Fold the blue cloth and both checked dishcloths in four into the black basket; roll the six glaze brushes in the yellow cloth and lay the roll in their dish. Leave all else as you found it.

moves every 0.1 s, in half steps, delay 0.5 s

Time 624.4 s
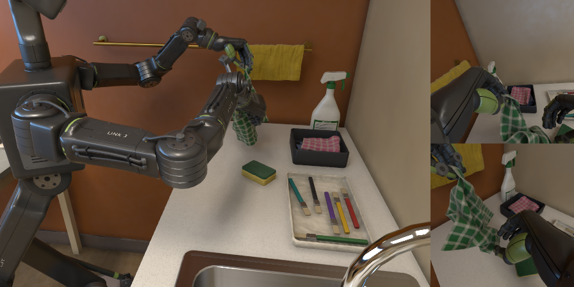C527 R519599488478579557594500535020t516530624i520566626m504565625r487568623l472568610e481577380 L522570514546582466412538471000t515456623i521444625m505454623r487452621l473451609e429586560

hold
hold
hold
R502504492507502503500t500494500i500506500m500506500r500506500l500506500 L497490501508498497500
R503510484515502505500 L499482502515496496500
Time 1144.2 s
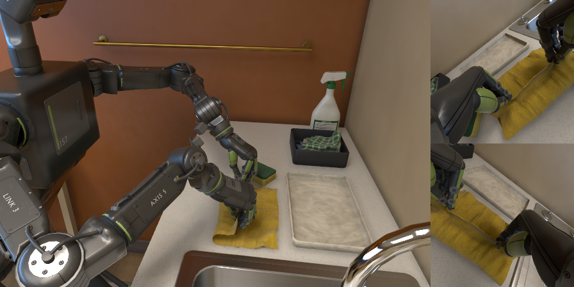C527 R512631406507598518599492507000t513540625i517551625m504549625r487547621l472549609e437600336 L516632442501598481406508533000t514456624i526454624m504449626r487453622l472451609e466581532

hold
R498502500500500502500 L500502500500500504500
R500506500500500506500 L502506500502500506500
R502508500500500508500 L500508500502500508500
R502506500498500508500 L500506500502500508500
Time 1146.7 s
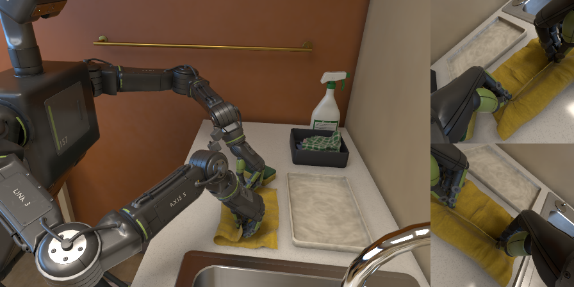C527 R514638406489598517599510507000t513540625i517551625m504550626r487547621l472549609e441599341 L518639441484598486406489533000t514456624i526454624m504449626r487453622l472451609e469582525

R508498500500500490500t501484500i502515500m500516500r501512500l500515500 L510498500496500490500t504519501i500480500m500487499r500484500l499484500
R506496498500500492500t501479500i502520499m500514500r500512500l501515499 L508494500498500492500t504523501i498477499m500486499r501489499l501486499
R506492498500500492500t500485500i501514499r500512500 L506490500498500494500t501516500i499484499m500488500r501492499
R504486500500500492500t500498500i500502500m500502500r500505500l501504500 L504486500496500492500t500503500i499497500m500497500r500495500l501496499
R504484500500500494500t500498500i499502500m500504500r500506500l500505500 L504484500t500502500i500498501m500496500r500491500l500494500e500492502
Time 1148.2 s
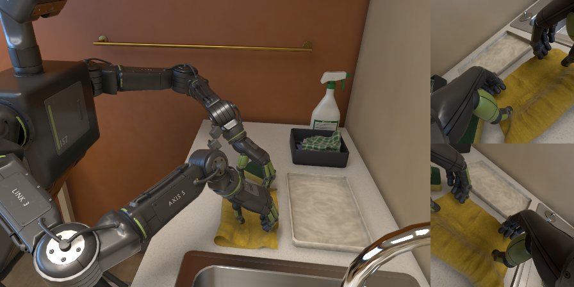C527 R520633405502599517600496508037t515521624i521573625m504573625r487574622l472575609e441599340 L524635440499598482406505533037t515480624i521427625m504427625r488426621l473425609e468581527

R506486498 L506486500500500498500
R506488498 L504488500
R504488500 L504488500
R502492500 L502492500
hold
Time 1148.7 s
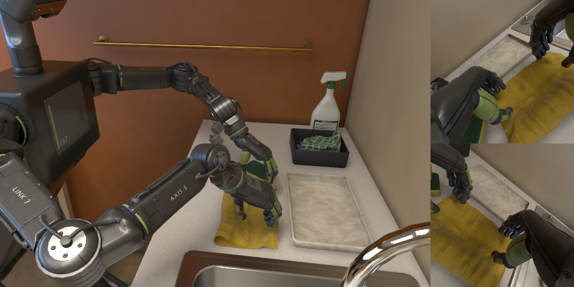C527 R522630405503598517600496508041t515518624i521575625m504575625r487575622l472578609e442597341 L525631440499598482406505533042t515481624i521425625m504424625r488424621l473422609e468579526

L498498500
hold
R498498500500498498500 L498498500500502500500
R500498500498488498500 L500498500504512498500
R502498498494478498500 L504498500508522496500
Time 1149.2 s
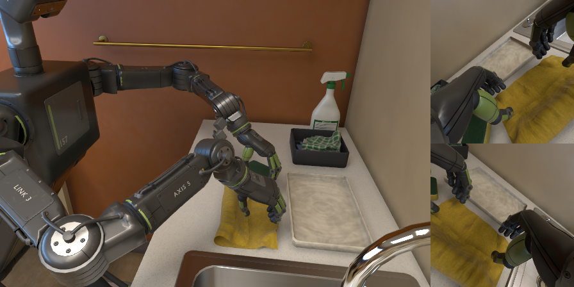C527 R524627405503599517600496508041t515518624i521575625m504575625r487575622l472578609e443596342 L527628440500598482406506533042t515481624i521425625m504424625r488424621l473422609e469578526

R502496496490474498500 L504496500508526496500
R502498496490474498500 L504496500508526496500
R504498498492474498500 L504498500508526496500
R504498500492474498500 L502498500508526496500
R502496500490474498500 L502496500508526496500
R502498498490474498500 L504496500508528496500
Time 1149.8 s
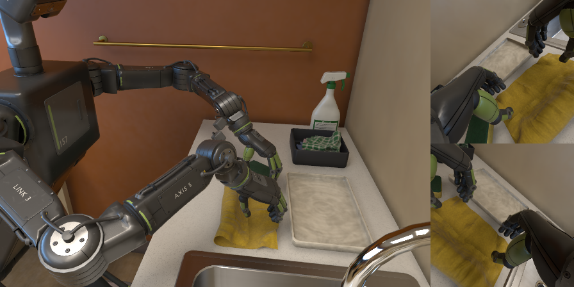C527 R524627405503599515598495517041t515518624i521575625m504575625r487575622l472578609e443596341 L528629440499599485409506542042t515481624i521425625m504424625r488424621l473422609e469578525

R504498498492474496500 L504498500510528496500e506496484
R504498498492472496500 L504498500510526496500
R502496498492474498500 L504498500508526494500
R502498500492474498500 L504500502508526494500
R504498500492472498500 L504498502506526496500
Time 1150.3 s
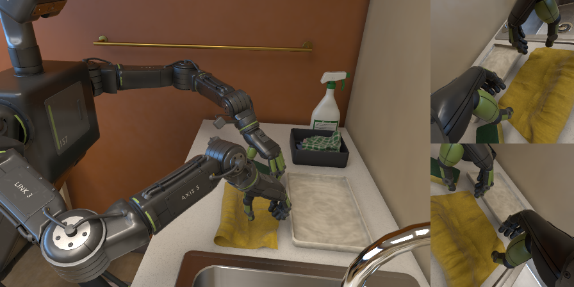C527 R526627404502600506591496541041t515518624i521575625m504575625r487575622l472578609e444594342 L529628441500600493423504563042t515481624i521425625m504424625r488424621l473422609e469577524

R504498498494472498500 L504498502504528498500
R504498498496472496500 L504500502502528498500
R504500498498472496500 L506498502502528496500
R504502498500472498500 L506500504502528496500
R504502498500472498500 L506502504500528498500
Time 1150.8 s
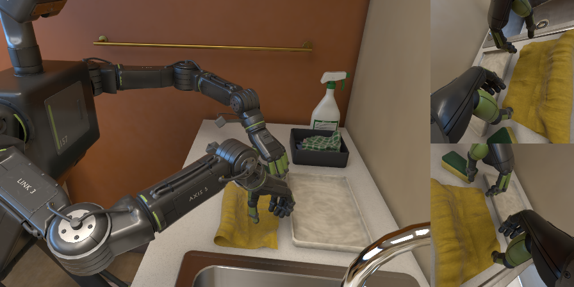C527 R527627403503600499577498563041t515518624i521575625m504575625r487575622l472578609e446592344 L532629441504600501442501581042t515481624i521425625m504424625r488424621l473422609e470577521

R506504498498472498500 L506504502500530498500
R506504498498472498500 L506506502500528496500
R504506498498472498500 L504506502500528496500
R502508498500472496500 L504506504502528498500
R500510498500472496500 L502510502502528498500
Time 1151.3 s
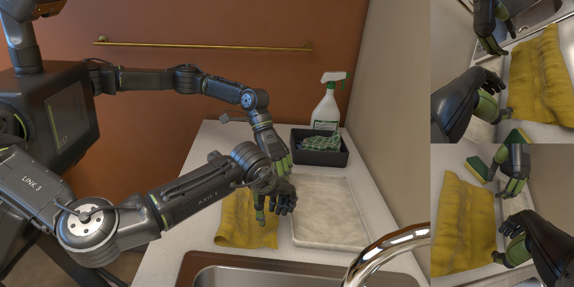C527 R529628402507600497557499582041t515518624i521575625m504575625r487575622l472578609e448592348 L534629441507600502465500594042t515481624i521425625m504424625r488424621l473422609e471580517

R498516498498474498500 L500516500500526496500
R498534500498484498500 L498536500500516498500
R498552502e502516514 L498550502e500520480
R496538500 L498536502e500512488
R496510500 L498510500
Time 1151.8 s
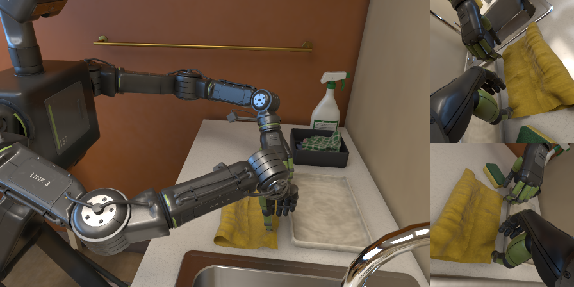C527 R531630402510600498533499594041t515518624i521575625m504575625r487575622l472578609e451591353 L536631442509600500492500600042t515481624i521425625m504424625r488424621l473422609e473583511

hold
hold
hold
hold
hold
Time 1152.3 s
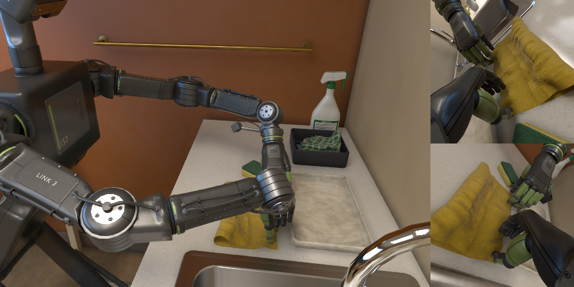C527 R532639401511599498521499598041t515518624i521575625m504575625r487575622l472578609e452594357 L537641442510600499504500600042t515481624i521425625m504424625r488424621l473422609e473587506

L496496502
hold
hold
L496496500
hold
R498500500 L498500500
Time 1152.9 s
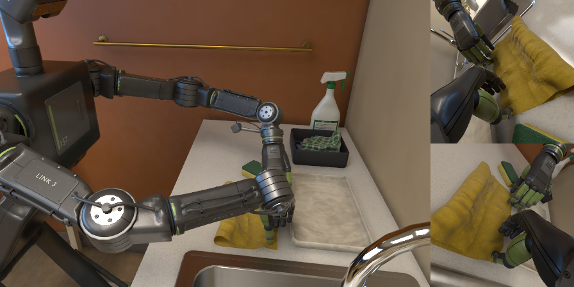C527 R532639401511599498522499598041t515518624i521575625m504575625r487575622l472578609e452594357 L537641442510599499504500600042t515481624i521425625m504424625r488424621l473422609e473587506

R498506500 L498508500
R498510500 L498514500
R498512500 L498514500
R498510500 L498510500
R498510500 L498510502
R498508500 Li501499500
hold
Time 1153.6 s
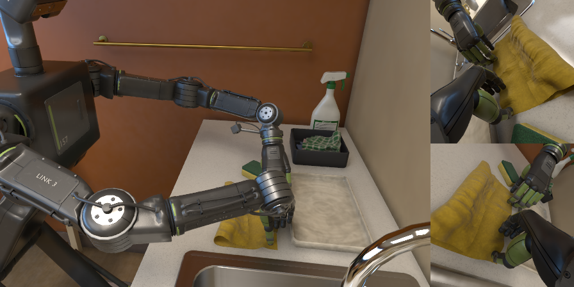C527 R532640401511599498522499598041t515518624i521575625m504575625r487575622l472578609e452594357 L537642442510599499504500600042t515481624i521425625m504424625r488424621l473422609e473587506

R498506500500500502500t501501500 L498508502
L498508502502502500500t499500500
Rt501502501 Li500499501
hold
Li500498501
